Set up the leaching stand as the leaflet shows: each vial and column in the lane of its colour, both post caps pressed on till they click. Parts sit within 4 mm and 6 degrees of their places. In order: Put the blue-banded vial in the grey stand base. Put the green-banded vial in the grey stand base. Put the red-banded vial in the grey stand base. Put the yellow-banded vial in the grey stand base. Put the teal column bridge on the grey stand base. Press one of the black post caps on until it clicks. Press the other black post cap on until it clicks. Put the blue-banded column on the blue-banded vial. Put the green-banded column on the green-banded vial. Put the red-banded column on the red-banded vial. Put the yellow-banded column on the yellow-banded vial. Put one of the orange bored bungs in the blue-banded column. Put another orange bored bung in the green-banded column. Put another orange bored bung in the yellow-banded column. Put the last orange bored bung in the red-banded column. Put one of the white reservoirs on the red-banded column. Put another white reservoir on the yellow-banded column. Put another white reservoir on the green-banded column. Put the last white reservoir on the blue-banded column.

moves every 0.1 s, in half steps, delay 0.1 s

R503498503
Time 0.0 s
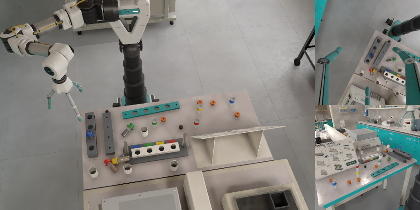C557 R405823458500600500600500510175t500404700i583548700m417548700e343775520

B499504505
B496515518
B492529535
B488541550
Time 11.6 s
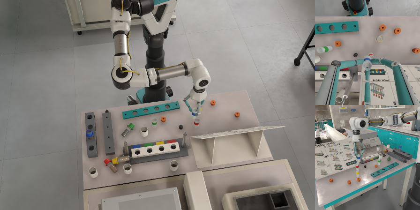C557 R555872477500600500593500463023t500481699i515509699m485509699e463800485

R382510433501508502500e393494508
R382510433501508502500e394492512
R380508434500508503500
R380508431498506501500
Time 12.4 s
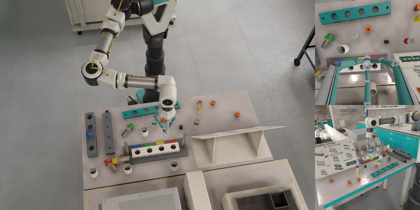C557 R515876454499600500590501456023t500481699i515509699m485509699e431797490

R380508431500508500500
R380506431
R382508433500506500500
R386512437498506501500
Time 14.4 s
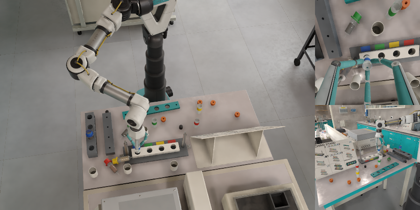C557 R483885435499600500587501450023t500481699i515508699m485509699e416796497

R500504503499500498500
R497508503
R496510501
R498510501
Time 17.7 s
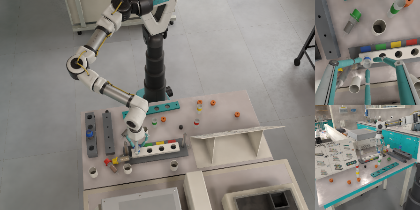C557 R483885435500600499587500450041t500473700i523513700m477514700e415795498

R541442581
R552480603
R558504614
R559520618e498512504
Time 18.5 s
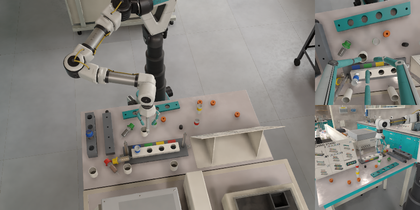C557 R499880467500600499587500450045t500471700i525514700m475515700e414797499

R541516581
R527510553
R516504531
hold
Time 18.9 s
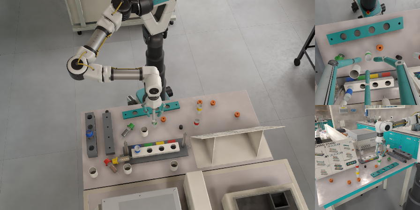C557 R505883479500600499587499450045t500471700i525514700m475515700e416800498

hold
hold
R501514504
R502530506
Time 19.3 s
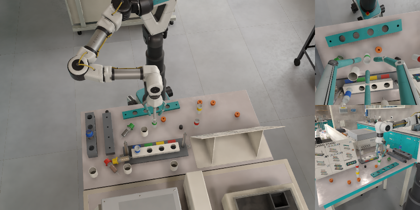C557 R505884480500600499587499450045t500471700i525514700m475515700e416800498

R504542507501498502500
R504544507
R502542506
R502538506
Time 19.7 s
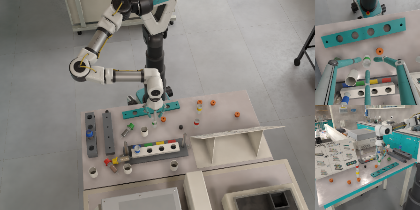C557 R506891481500600500587500451045t500471700i525514700m475515700e418804498

R501526504
hold
hold
Rt500504500i497499500m503498500
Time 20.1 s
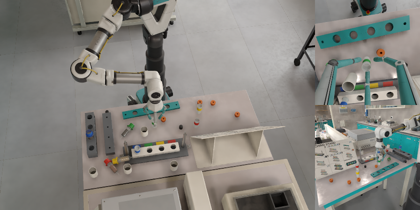C557 R506895481500600500587500451045t500471700i525514700m475515700e418805499

Rt500506500i495498500m505497500
Rt500506500
Rt500506500i496497500m505497500
Rt500506500i496497500m505497500
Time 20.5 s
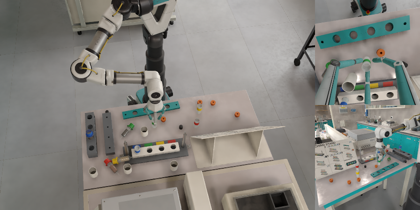C557 R506895481500600500587500451033t500478700i520512700m480512700e418805499

Rt500506500i496497500m505497500
Rt500501500i496498500m500499500
Rt500500499i496498500
Ri496498500
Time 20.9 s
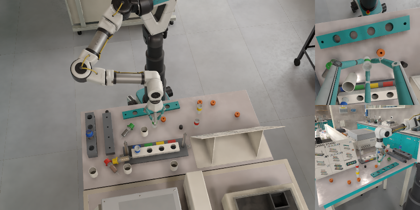C557 R506895481500600500587500451027t500481700i515509700m481511700e418805499

Ri496497500
Ri499499500m503498499
Rt500506498i494497497m509495497
Rt500511497i488494495m515492495
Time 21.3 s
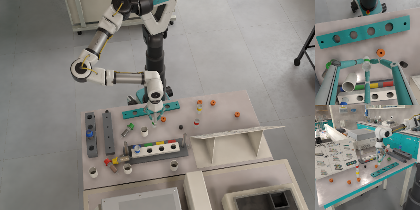C557 R506895481500600500587500451025t500480699i514508700m481511700e418805499

Rt500514496i484491494m517490494
hold
Rt500512496i485491494
hold
hold
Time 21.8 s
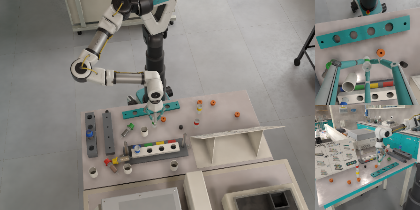C557 R506895481500600500587500451023t500482699i513508699m482511700e418805499

R500478503
R500454503
R501420502
R500398497e485452495
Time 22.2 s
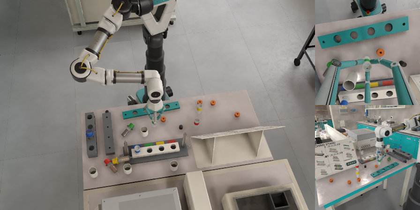C557 R506891481500600500587500451023t500482699i513508699m482511700e417803498

R498386483500498500500
R493390461502496499500
R488412431502492499500
R484440405502488499500
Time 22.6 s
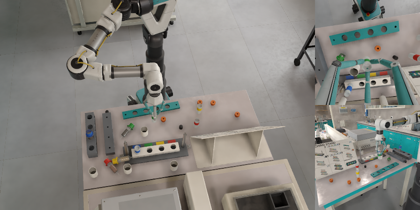C557 R505873477501600500588499452023t500482699i513508699m482511700e416795497

R482472387500486497500
R481494379500486497500
R480506375499486498500
R481516379499486498500
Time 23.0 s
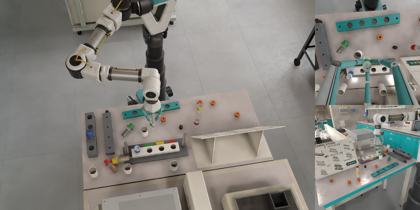C557 R502869458502600501591499459023t500482699i513508699m482511700e418793495

R483540394499488498500e529506485
R485562415499490498500e529516488
R488574447
R495570475497496500500
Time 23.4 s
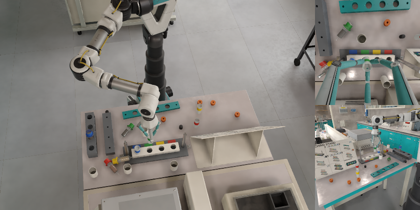C557 R499876441503600502594498465023t500482699i513508699m482511700e423795493

R498550494
R501526502
hold
hold
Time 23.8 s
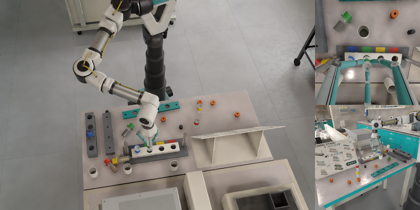C557 R499885438503600501594498466023t500482699i513508699m482511700e424798493

hold
hold
R500498503
R500504503
R500508503499500498500
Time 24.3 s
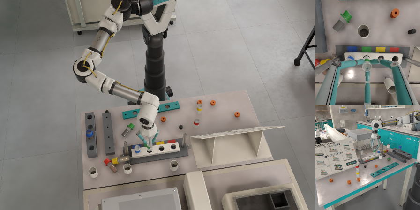C557 R499885438503600501594497466023t500482699i513508699m482511700e424798493

R500512503
R500512503
R500512503
R501512502
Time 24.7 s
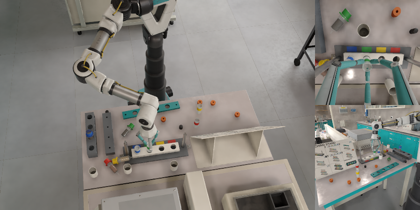C557 R498888438504600501594497466023t500482699i513508699m482511700e424799494

R501510502
R500510503
R500510503
R501512504t500511497m516489494
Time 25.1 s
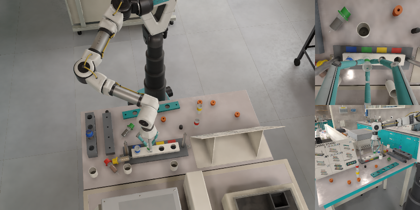C557 R498890438504600501594497466023t500482699i513508699m482511700e424800494

R503510503
R503510503
R500510503
R500508503
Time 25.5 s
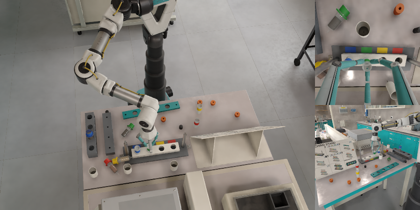C557 R499892438504600501594497466023t500482699i513508699m482510700e425801494

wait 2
Rt500509497i488493495m513492495
Rt500503499i495497498m505497498
Rt500499500i501500500m499500500
Rt500499500i501501500m499501500
Rt500498500i501501500m499501500
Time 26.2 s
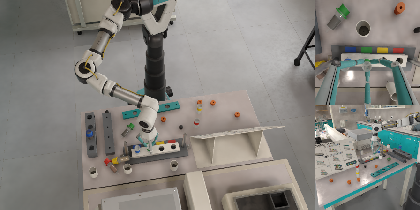C557 R499892438504600500594497466026t500481699i514508699m481511699e425801494

Rt500498500i502501500m498501500
Rt500495500i505503500m496502500
Rt500494500i508504500m495503500
Rm498501500
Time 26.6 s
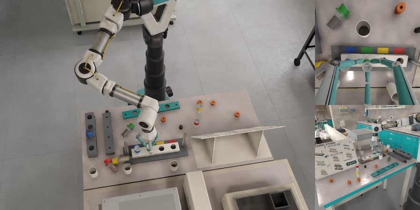C557 R498893438504600501594497466034t500477699i518511699m478513700e425801494

Ri504502500
Rt500499501
hold
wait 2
R501472504
